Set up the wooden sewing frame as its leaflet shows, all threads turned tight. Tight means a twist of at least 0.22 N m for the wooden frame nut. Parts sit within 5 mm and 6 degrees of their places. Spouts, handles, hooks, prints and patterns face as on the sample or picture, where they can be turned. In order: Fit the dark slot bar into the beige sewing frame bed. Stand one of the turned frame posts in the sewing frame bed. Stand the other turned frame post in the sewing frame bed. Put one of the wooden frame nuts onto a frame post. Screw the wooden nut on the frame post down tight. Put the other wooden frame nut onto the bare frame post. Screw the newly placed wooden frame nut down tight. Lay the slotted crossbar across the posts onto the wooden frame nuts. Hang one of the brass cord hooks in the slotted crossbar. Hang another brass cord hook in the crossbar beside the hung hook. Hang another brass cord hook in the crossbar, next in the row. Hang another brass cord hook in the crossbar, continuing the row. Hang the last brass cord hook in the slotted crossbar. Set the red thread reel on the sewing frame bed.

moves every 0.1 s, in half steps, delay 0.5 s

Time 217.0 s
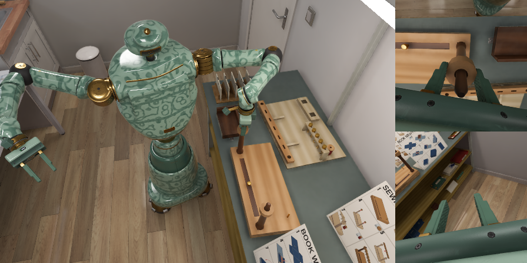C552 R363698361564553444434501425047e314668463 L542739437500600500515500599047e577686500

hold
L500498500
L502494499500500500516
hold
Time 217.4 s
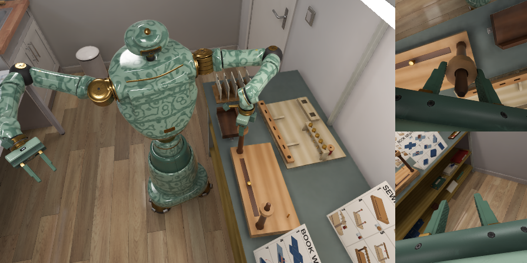C552 R363698361564553444434501425047e314668463 L542739437500600500543500590050e577685501

hold
hold
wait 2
L500500500500464500500e502494499
L500500500500428500500
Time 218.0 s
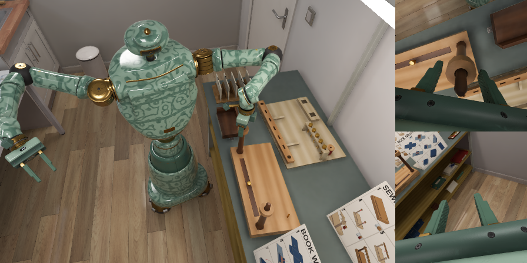C552 R363698361564553444434501425047e314668463 L542738437500600500542500591066e577685500

L500498500500414500500
L501500502500414500500
L500498500498414501500
L500498500498414501500
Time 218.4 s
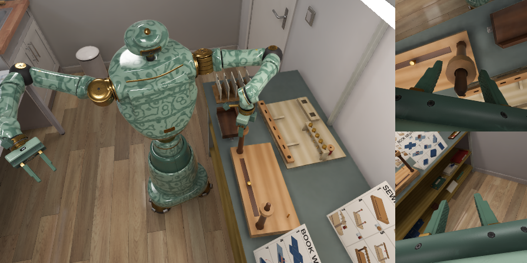C552 R363698361564553444434501425047e314668463 L542738437500600500532500595066e577685500

L501500502500414500500
L501498502500420500500
L500482500500452500500
L498466501500484500500
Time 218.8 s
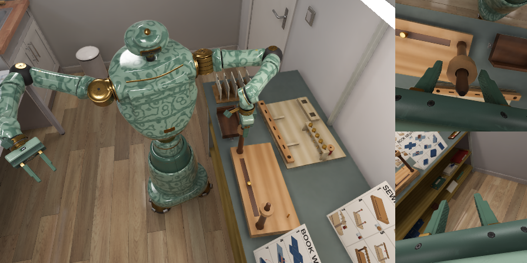C552 R363698361564553444434501425047e314668463 L542738437500600500476500597066e577686500

L498450501
L500440500
L500438500
L501444504498498501500
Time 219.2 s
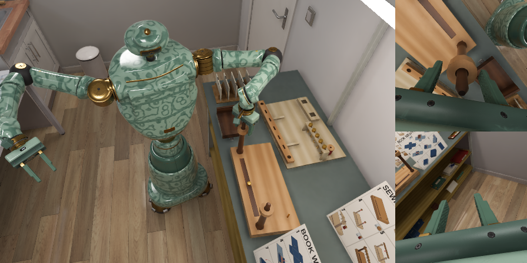C552 R363698361564553444434501425047e314668463 L542736437500600500424500564066e578687500

L514472514491492504500
L530504527485484506496
L542530537479478508500
L546544542477476507500
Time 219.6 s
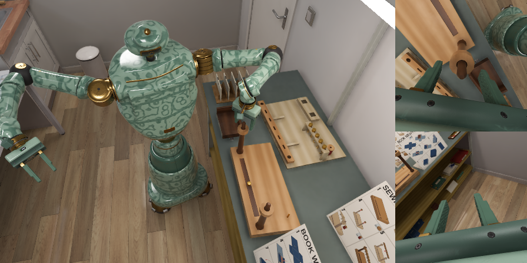C552 R363698361564553444434501425047e314668463 L542724437500600500423500564066e577682499

L549552543476476505500
L550556545476476505500
L552558544477476507500
L552560546477476507500
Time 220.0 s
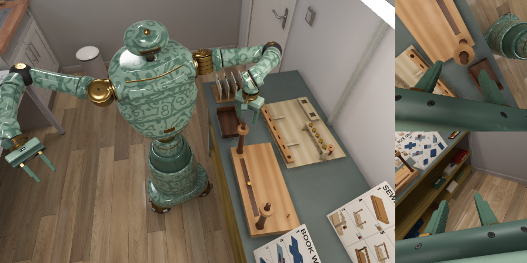C552 R363698361564553444434501425047e314668463 L546722441497600491417503556062e577686513

L554560546476474505500e443526597
L554560546476476505500e441530585
L554560546476476505500e440528573
L554560546478476504500e442526561
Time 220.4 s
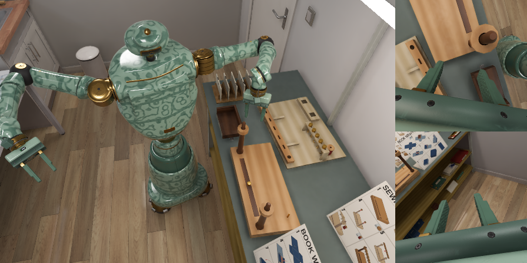C552 R363698361564553444434501425047e314668463 L559736452496595471407507537062e570693539

Re500504500 L554560546478476504500e444530550
L553560544476474505500e447534540
L553562542476474505500e453540529
L553564542476476505500e457548521
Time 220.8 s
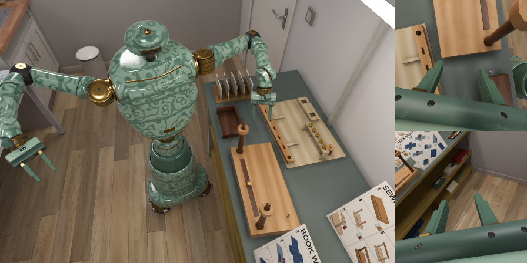C552 R363698361564553444434501425047e314668463 L571750462499588453402507517062e557698558

L547560533478478504500e464550512
L540554525482480503500e470548505
L527542513487486501500e484536498
L514530503494492500500e493526494
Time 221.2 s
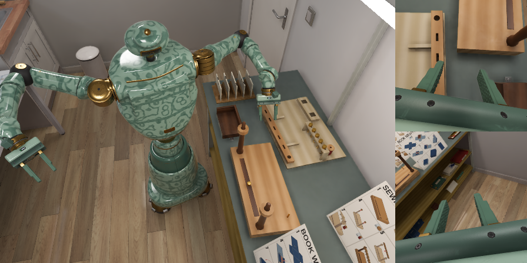C552 R363698361564553444434501425047e314668463 L582762470505580440400505499062e546706567

L506514498
hold
L500500500
hold
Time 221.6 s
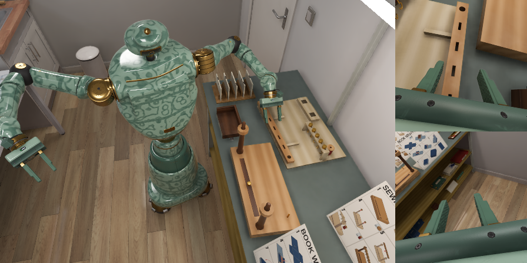C552 R363698361564553444434501425047e314668463 L591775477513570430402500483062e540716568

L500502500
L500514496
L501526491
L503530486
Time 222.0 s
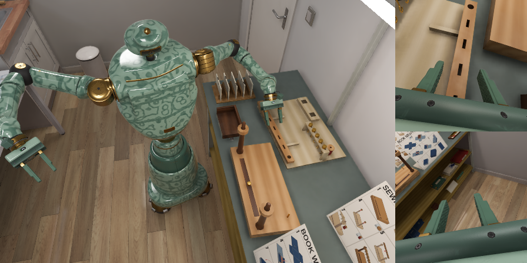C552 R363698361564553444434501425047e314668463 L592777476514569429402500480062e540718568

L503530486
L504526488
L501520491
L500510496
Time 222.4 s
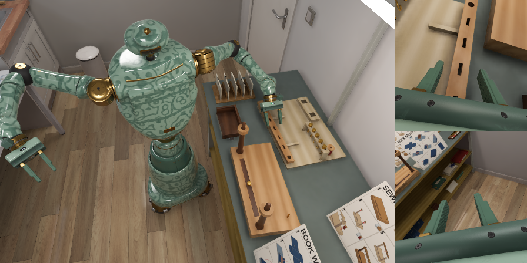C552 R363698361564553444434501425047e314668463 L593782475514569429402500480062e541719567

hold
hold
L500498500499500498463
hold
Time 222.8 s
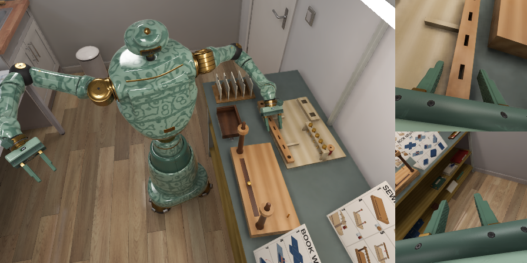C552 R363698361564553444434501425047e314668463 L593787472514569429402500480062e543722564

hold
hold
L500500500
hold
hold
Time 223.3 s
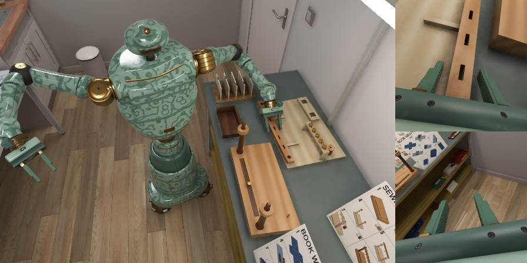C552 R363698361564553444434501425047e314668463 L593787472515569429402501480038e543722564

L500484500
L499468498e498490507
L493454488
L487442477498502501500
L479430461
L471426447e521474494
